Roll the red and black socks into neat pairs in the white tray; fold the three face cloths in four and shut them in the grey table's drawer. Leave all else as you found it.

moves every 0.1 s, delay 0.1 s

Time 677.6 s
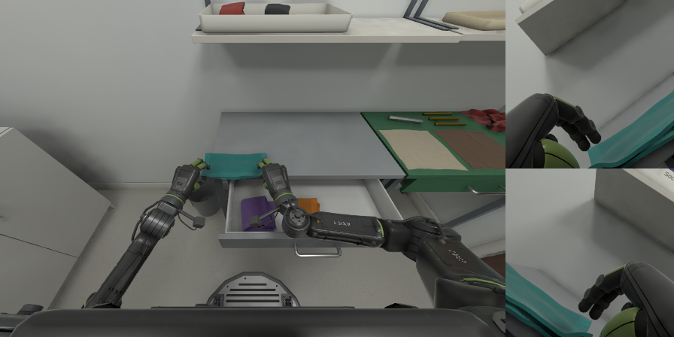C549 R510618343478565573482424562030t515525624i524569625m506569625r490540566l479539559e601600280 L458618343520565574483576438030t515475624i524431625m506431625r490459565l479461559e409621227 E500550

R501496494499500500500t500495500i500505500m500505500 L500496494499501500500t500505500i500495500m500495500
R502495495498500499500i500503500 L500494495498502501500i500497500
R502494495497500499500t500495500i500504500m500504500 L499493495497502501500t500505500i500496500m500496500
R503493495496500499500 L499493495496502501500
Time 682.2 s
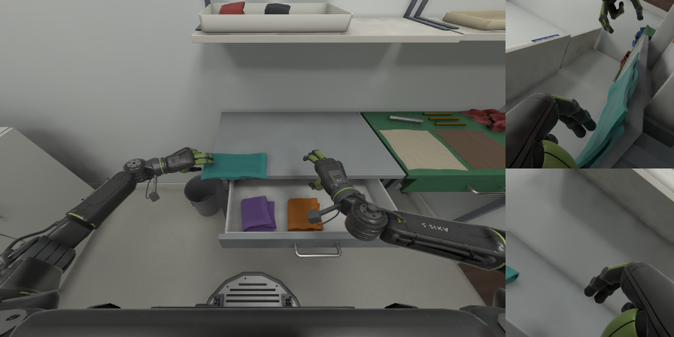C549 R548608337488576564486435575072t515503624i524590625m507590625r490540566l479539559e628574260 L454625360555566550423564500064t515493624i524414625m507414625r490460566l479461559e390597267 E500550

L508501499
L510501499
L510500500t500501500m500499500
L510500500
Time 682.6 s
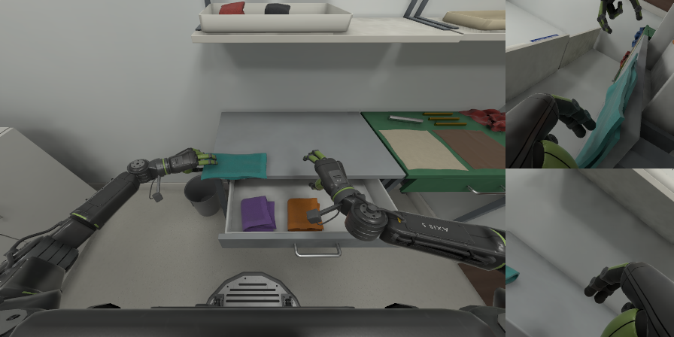C549 R548608337488576564486435575072t515503624i524590625m507590625r490540566l479539559e628574260 L459626360555566550423564500065t515493624i524413625m507413625r490460566l479461559e392598268 E500550

L509500499
L510500499
L510500499t500498500i500501500m500501500
L506499499t500499500
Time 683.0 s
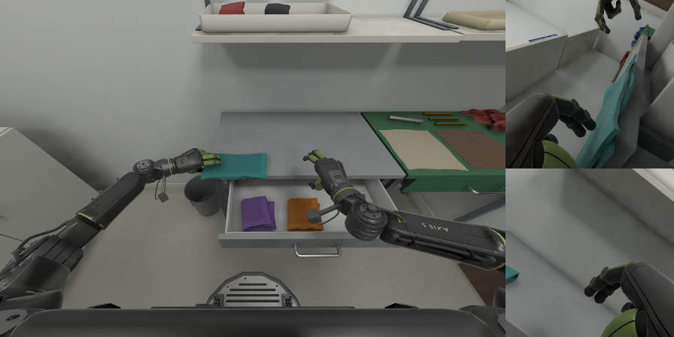C549 R548608337488576564486435575072t515503624i524590625m507590625r490540566l479539559e628574260 L462626360555566550423564500065t515493624i524414625m507413625r490460566l479461559e393599269 E500550

L502497499m500500501
L499497500t500494500i500503500m500502500
L498496500t500495500i500505500m500505500
L497496500i500503500m500502500
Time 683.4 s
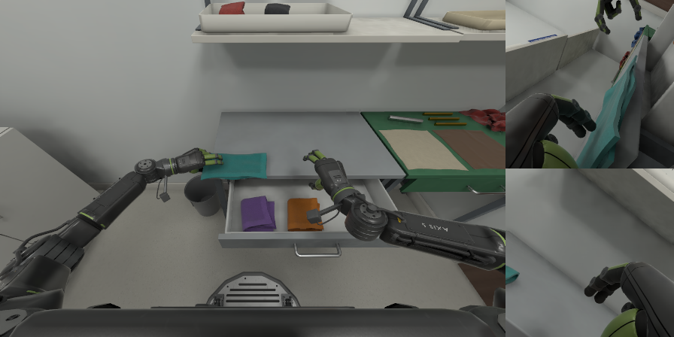C549 R548608337488576564486435575072t515503624i524590625m507590625r490540566l479539559e628574260 L462625360555566550423564500056t515488624i524418625m507417625r490460566l479461559e393599269 E500550

L498496499t500492500i500505500m500504500r500500498l500500498
L498497499t500499500i500501500m500501500r500500501l500501500
L498497499t500495500i500503500m500503500r500500499l500500499
L498497499t500499500i500503500m500504500r500500501l500500501
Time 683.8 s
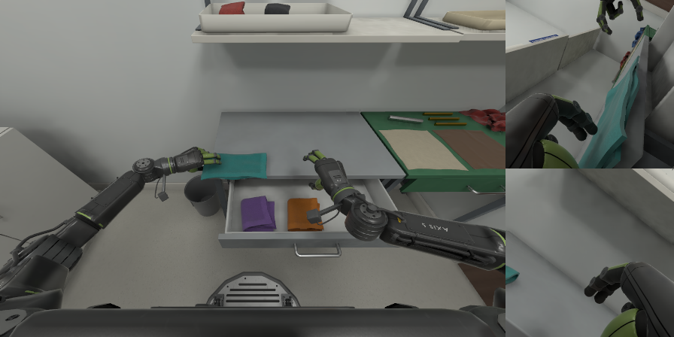C549 R548608337488576564486435575072t515503624i524590625m507590625r490540566l479539559e628574260 L461625360555566550423564500051t515485624i524420625m507418625r490460566l479461559e392599269 E500550

L498496499t500497500i500502500m500502500
Lt500493499i500504500m500504499r500500499l500500499
L498497500t500496500i500505500m500505500r500500501l500500501
L498497500t500497500
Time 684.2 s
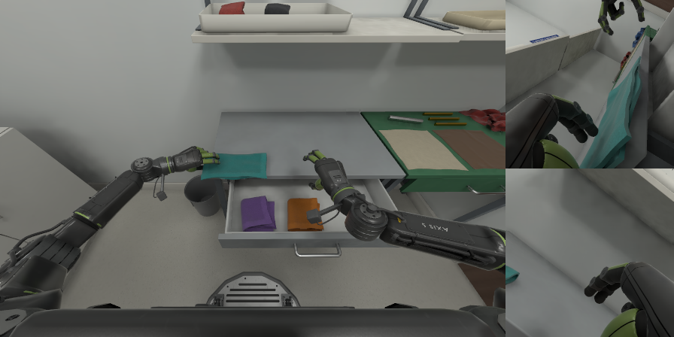C549 R548608337488576564486435575072t515503624i524590625m507590625r490540566l479539559e628574260 L461624360555566550423564500040t515479624i524424625m507423625r490460565l478461558e392598269 E500550

L498497499t500498500i500504500m500504500r500500501
L498497499t500498500i500504500m500505500
Lt500498500i500501500m500501500l501500499
L498498500t500493499i500503499m500503499r500500497l501500498
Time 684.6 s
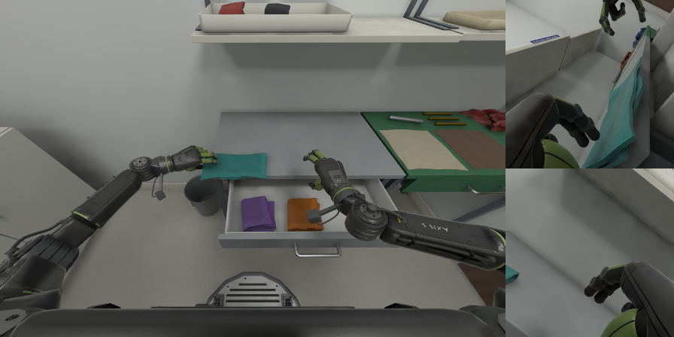C549 R548608337488576564486435575072t515503624i524590625m507590625r490540566l479539559e628574260 L460623360555566550423564500033t515477624i524429625m507428625r490460566l479461559e391598268 E500550

L498498500t500497500i500504500m500504500r499500500l501500500
L498497499t500497500r500500501l500500501
L498497499t500498501m500503501r500500501l500500501
L498498499i500504500m500504500
